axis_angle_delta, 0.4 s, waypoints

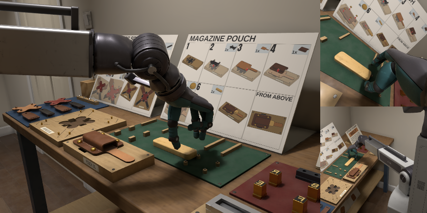R 757 -255 47, 0 1 -100, 99 10 0, 56, tips 15 12 122, 23 83 123, 6 84 123, -9 31 79, -18 33 70. Base. Camera 355 -740 306, 54 80 -28, 82 -57 -6

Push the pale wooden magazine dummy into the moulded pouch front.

position: 0.0 0.0 -0.5; rotation: -0.05 -0.38 -0.92 0.2; gripper: 5.6; thumb: 0.0 0.1 0.0; index: 0.1 0.0 0.0; middle: 0.0 -0.1 0.0; ring: 0.0 0.0 0.0; little: 0.1 0.0 0.0
base: 0.0 0.0 0.0
